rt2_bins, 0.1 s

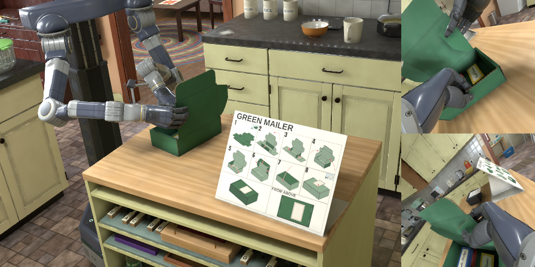R 640 -63 176, -5 96 -26, 100 5 -3, 14, tips 16 32 122, 21 59 124, 4 62 124, -13 62 122, -28 64 110. L 490 -11 57, 12 -1 -99, -99 4 -12, 0, tips 15 -41 124, 21 -52 125, 2 -51 125, -13 -50 121, -28 -51 110. Base. Camera 1872 -1030 885, -68 57 -46, 68 73 -9

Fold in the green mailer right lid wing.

0 129 127 129 128 128 128 255 128 125 131 128 126 127 128 128 128 128 128 128 128 128 128 128 128 128 128 128 128 255 128 128 128 128 128 128 128 128 128 128 128 128 128 128 128 128 128 128
